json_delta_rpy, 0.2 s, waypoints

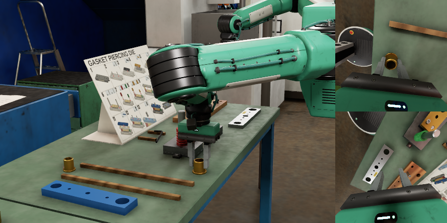R 474 -256 177, 0 1 -100, 71 71 0, 44. L 404 231 30, 0 0 -100, 100 0 0, 33. Base. Camera -46 1349 513, 42 -87 -26, -90 -43 -3

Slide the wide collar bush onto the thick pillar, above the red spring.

{"right": {"position": {"x": -21.9, "y": -85.4, "z": -36.9}, "rotation": {"roll": -0.7, "pitch": -0.1, "yaw": 0.1}}, "left": {"position": {"x": 0.0, "y": -0.2, "z": 0.3}, "rotation": {"roll": 0.2, "pitch": -0.4, "yaw": 0.1}, "grip": 0.21}, "base": {"forward": -0.6, "left": 0.1, "turn_left": 0.0}}
